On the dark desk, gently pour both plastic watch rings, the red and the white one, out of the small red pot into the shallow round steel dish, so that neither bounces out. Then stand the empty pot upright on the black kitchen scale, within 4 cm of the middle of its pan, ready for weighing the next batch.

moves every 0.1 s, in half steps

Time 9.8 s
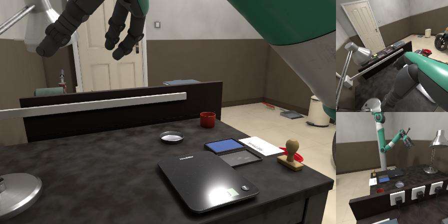C516 R467500350434569530543502590119t521486652i530630654m506630655

hold
R507502509t500506501i500494501m500494500
R517506522t500511501i500489501m500488500
R532512540502502501500t500511501i500488500m500488500
R544518559502504501500t500512500i500489500m500488500
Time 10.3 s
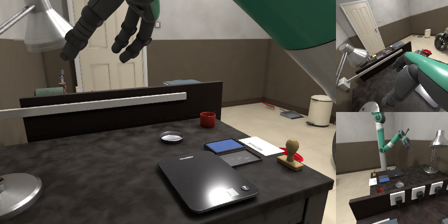C516 R471502357434569531543501590100t522498653i530617655m506618654

R553522571501504503500i500494500m500494500
R557524576502504504500t500508501i500496501
R560526578503504502500t500502500i500498500m500498500
R560526578503504502500t500503500i500496500m500495500
R560526578503506502500i500498499
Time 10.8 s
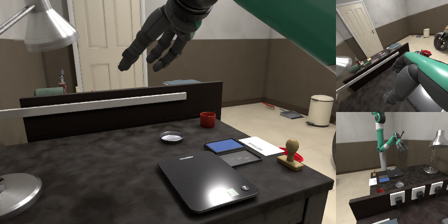C516 R487509378433567533546502589084t522507653i530610655m506611655

R559526580503506502500t500503500i500499500m500498500
R561526581503506502500t500513500i500492500m500496500
R559528580t500502500i500497500m500499500
R559528580503506502500t500497500i500501500
R559528580i500504500
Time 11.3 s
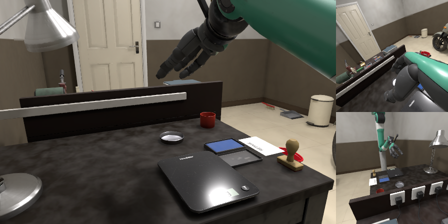C516 R504516400433565536549502587078t521510654i530607655m506608655

R559528580502506501500
R558530582503506502500
R557530581504506500500
R558530579503506499500
R558532579502506501500
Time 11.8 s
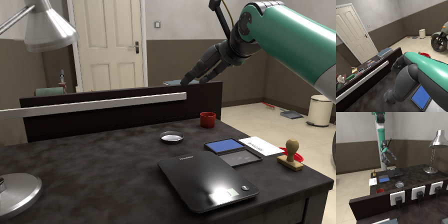C516 R520524422433563540552501586080t521508654i530608655m506608654

R557534581503506502500
R557534581
R558534579502504501500
R555538580502506501500
R553540579502506501500
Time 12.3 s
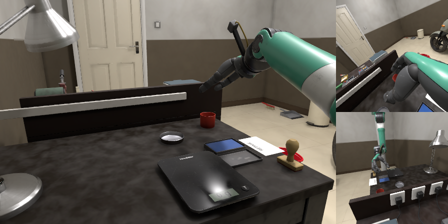C516 R535534444433561543555501584080t521508654i530608655m506608654

R551542577502506501500
R550546576
R542550570503504499500
R535550558502506501500
R522546541
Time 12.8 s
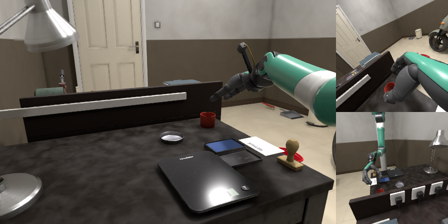C516 R547547462434559546557501582080t521508654i530608655m506608654

R509538524
R502524513503502499500
hold
hold
R500500500
hold
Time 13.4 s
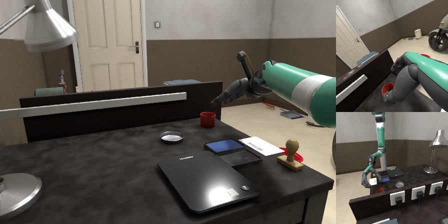C516 R548552465434559547558500581080t521508654i530608655m506608654

R496508502
R492518505
R488534509
R482548515m500499500
R478554517
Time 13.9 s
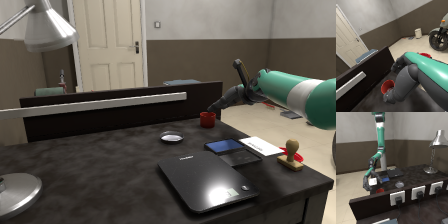C516 R545559467434559547558500581080t521508654i530608655m506608654

R476552516t500504500i500498500
R479544515t500502500m500497500
R482534515t500504500i500496500m500495500
R487524511t500504500i500495500m500495500
R491514507
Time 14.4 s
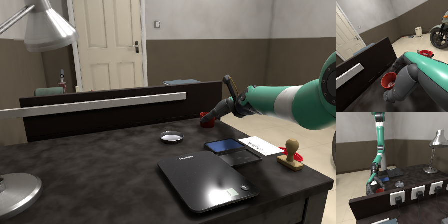C516 R540570471434559547558500581072t522511654i530604655m506603655

R495506504t500499500i500499500m500499500
R497502501t500503500i500498500m500498500
Rt500501500i500499500m500499500
Ri500498500
R500500500t500505500i500495500m500497500
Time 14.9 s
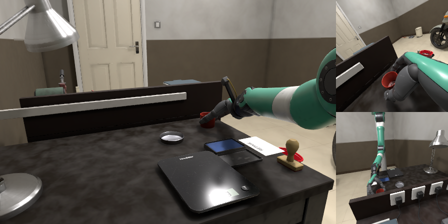C516 R539571472434559547558500581067t522514654i530601655m506601655

Rt500504500m500495500
Rt500504500i500495500m500495500
Rt500504500i500495500m500495500
Ri500495500m500495500
Rt500499500i500499500m500495500
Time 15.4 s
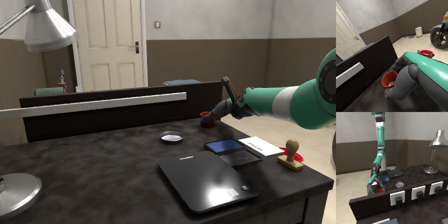C516 R539571472434559547558500581055t522518654i530594655m506594655

Rm500495500
Rt500504499i500497499m500500499
Rt500510499i500495499m500500499
Rt500512498i500494499m500499499
Rt500510499
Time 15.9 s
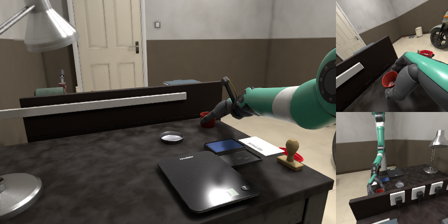C516 R539571472434559547558500581054t521520653i530593654m506593654

Rt501510499i500493499m500496499
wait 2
R498488499499498497500
R497474498499496495500
R492468493501492487500
R488468488503488476500
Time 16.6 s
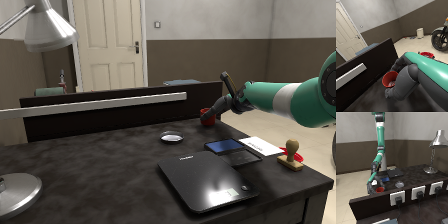C516 R538567471436562545555497583053t522520653i530592654m506593654

R481468484501484471500
R478468482502482469500
R476472478502482469500
R472476476502480469500
R472478474503480467500
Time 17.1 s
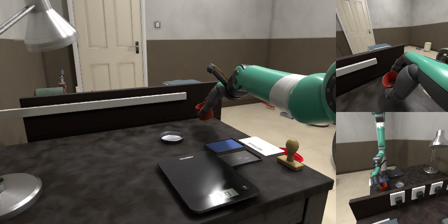C516 R533559465451579537537481591053t522520653i530592654m506593654

R470482473503482467500
R470484473502482469500
R470486473502480469500
R469490470501480468500
R466494471501482468500
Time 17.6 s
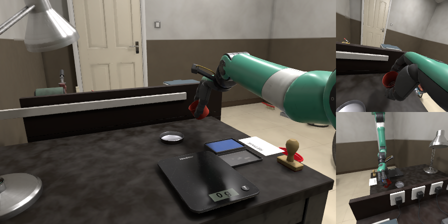C516 R525556457472590532512470595053t522520653i530592654m506593654

R468496472502482469500
R469496470502482469500
R469500470502482469500
R467504469501480468500
R469508470501482468500
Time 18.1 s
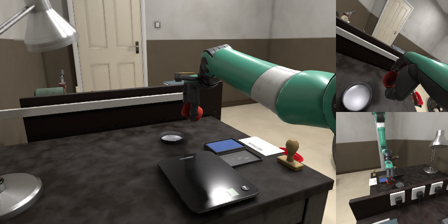C516 R517556448496595531486468594053t522520653i530592654m506593654

R470512473502482469500
R472518476501482471500
R479522480501484475500
R487520490500488481500
R494516494501492487500
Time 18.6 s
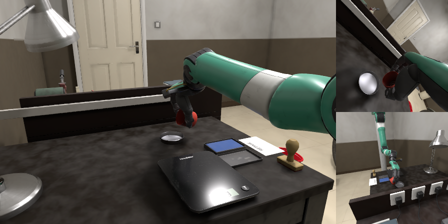C516 R512561443516593534464474590053t522520653i530592654m506593654

R497508498501496494500
hold
hold
hold
R499500502500498493500
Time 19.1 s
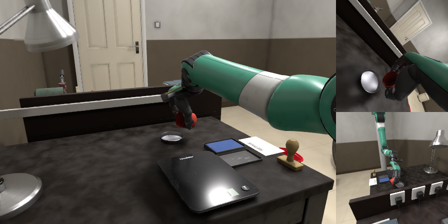C516 R512562442518592534462474589053t522520653i530592654m506593654

R495502501499496486500
R488506500497492477500
R485510498497490470500
R484512500499490467500
R485512498500490465500
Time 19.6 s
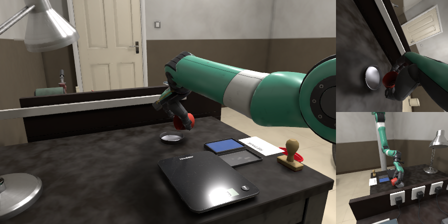C516 R509564442539585535450487585053t522520653i530592654m506593654

R485508498501492468500
R488506497500494469500
R488506497499494471500
R490506497500496472500
R490506497501496475500
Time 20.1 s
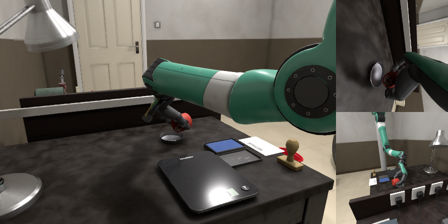C516 R507565442559571538444503583053t522520653i530592654m506593654

R492504498501496479500
R492504498501498479500
R492504498502498480500
R492504498501500482500
R495504497501500482500
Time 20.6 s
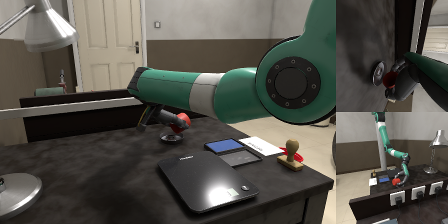C516 R506566441571558540444512582053t522520653i530592654m506593654

R492502498502498480500
R493504496502500480500
R492504498501500482500
R492502498501500482500
R495504497503500483500
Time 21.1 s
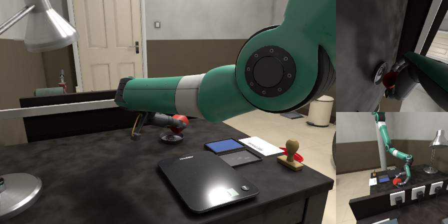C516 R504566441580543541447521582053t522520653i530592654m506593654

R494504499503500483500
R495502497502502485500
R497500498502502489500
hold
hold
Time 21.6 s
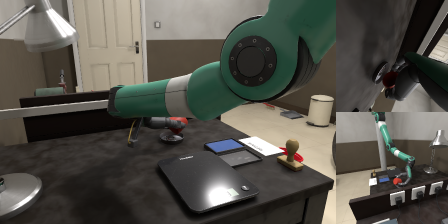C516 R503567440584534541450524583053t522520653i530592654m506593654

R500492500499500506500
R501482498495502513500
R504472493490504520500
R508466486486506527500
R510464480486506531500
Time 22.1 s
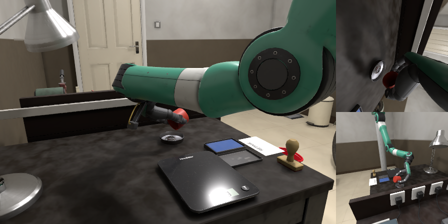C516 R504561438578552535448522582053t522520653i530592654m506593654

R511468474485506533500
R513472470485506533500
R512476468485506533500
R513480466485506533500
R513482466483506532500
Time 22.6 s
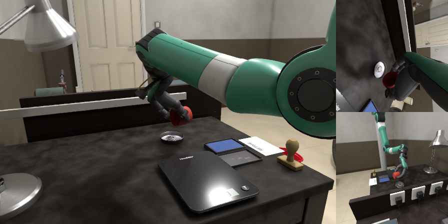C516 R506555428557579523445516582053t522520653i530592654m506593654

R516486465484508530500
R516488465483508532500
R516490465485506533500
R516492465485506533500
R517494464483508532500
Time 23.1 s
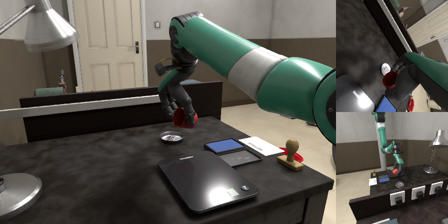C516 R509552418531595508445511583053t522520653i530592654m506593654

R517494464483508532500
R517496464483506532500
R517498464483506532500
R516500465485506533500
R517502464485506533500
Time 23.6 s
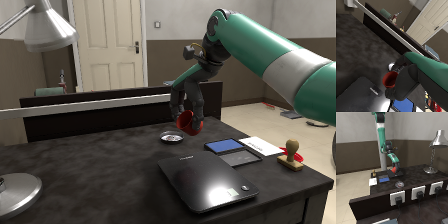C516 R513552407499600493447506585053t522520653i530592654m506593654

R517504464483506532500
R516506465483506532500
R516508465485506533500
R517510464485506533500
R517512464483506532500
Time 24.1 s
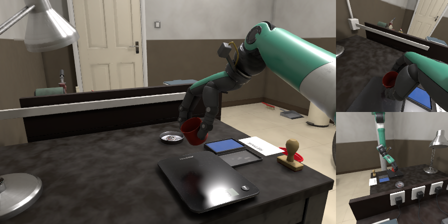C516 R516554396468592479451502587053t522520653i530592654m506593654

R516516465483504532500
R516518465485504533500
R513520466485506533500
R512524468483506532500
R513530470483506532500
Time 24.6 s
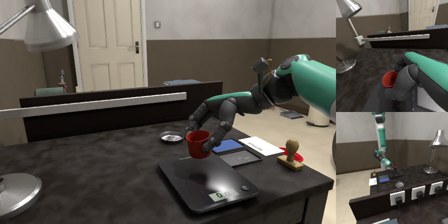C516 R518558386440573469455501589053t522520653i530592654m506593654

R511534474486506531500
R510534480487504530500
R505528487490502517500
R501522494i499494499m500497500
R501516498
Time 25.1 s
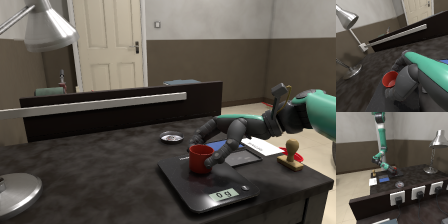C516 R520566382427559465457500590053t522520653i529592654m506593654

R502510501
R500504500
hold
hold
hold
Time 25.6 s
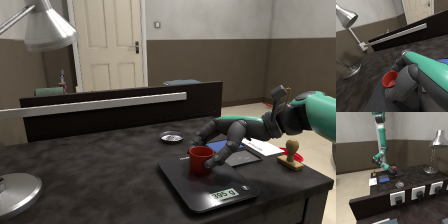C516 R520566382427559465457500590053t522520653i529592654m506593654

Rt500505500i500497500m500499500
Rt499500500i500499500m500499500
Rt500499500i500501500m500501500
Rt500499500i500502500m500502500
Rt500498500i500503500m500503500
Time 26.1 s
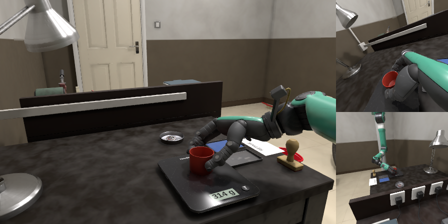C516 R520566382427559465457501590057t522518653i529594654m506594655

Rt500497500i500503500m500503500
Rt500496500i500506500m500506500
Rt500498500
Rm500504500
hold
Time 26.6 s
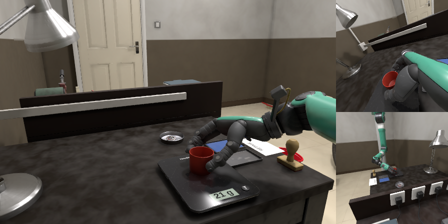C516 R520566382427559465457501590066t522514653i529600654m506601655

R503494502t500496500i500505500m500505500
R508486502t500491500i500510500m500510500
R515472507501500498500t500488500i500513500m500512500
R520458510503500495500
R525444513506500490500
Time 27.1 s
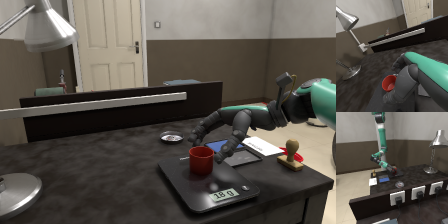C516 R524559384429562467457500590091t521503653i529614654m506613655

R528434515510500480500
R528430515512500477500
R525434513511500478500
R520446510509498482500
R515462507505498487500
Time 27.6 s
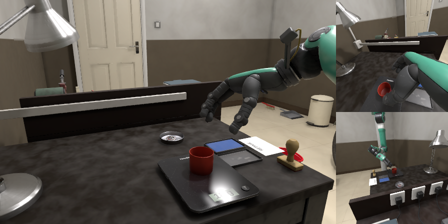C516 R531543387443578473457500590092t521502653i529614654m506614655

R510478503502500492500
R503492502
hold
hold
hold
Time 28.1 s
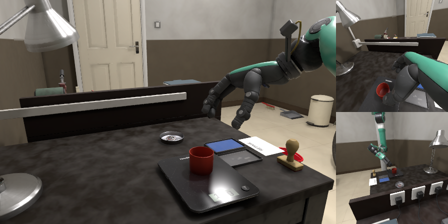C516 R532541388444579474458500591092t521502653i529614654m506614655

hold
hold
hold
hold
hold
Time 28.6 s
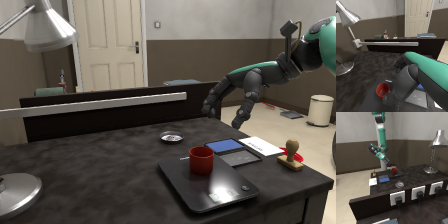C516 R532541388444579474458500591092t521502653i529614654m506614655

done
